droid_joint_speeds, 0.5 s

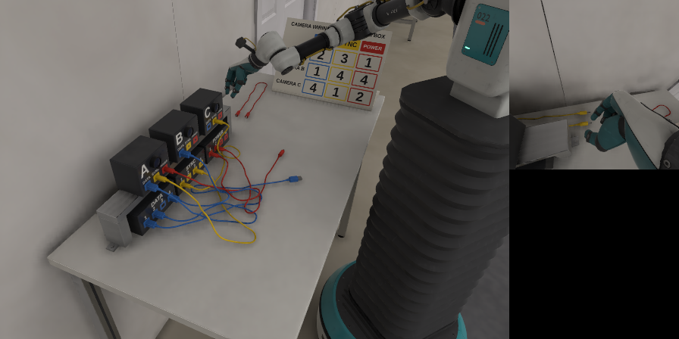R joints -16 62 95 22 -56 114, 413 -607 127, 45 13 -88, 13 -99 -8, 11, tips 15 28 124, 15 64 125, 7 43 75, -10 40 66, -21 39 60. Torso joints 452. Base. Camera 857 506 722, -34 -71 -62, -90 43 1

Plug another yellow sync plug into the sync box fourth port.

[0.03, -0.04, 0.00, -0.01, -0.02, -0.03, 0.89, 0.000, 0.000, 0.000, 0.000, 0.000, 0.000, 0.000, 0.000, 0.000, 0.000, 0.000, 0.000, 0.000, 0.000, 0.000, 0.000, -0.036, -0.056, 0.080]
